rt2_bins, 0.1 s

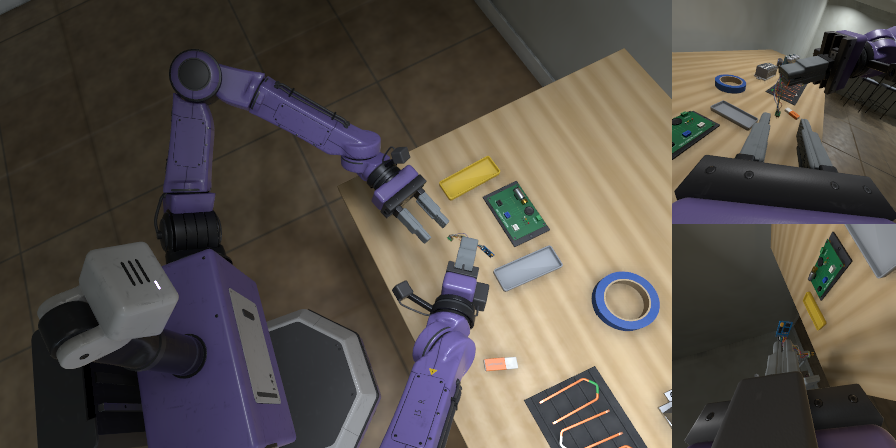R 547 35 192, 55 77 -33, -17 -29 -94, 1. L 509 104 148, 36 -91 -19, -91 -39 13, 38. Camera 376 -191 1025, -4 39 -92, 94 -31 -17

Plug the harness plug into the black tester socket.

0 128 128 128 128 128 128 255 131 124 129 128 130 127 153
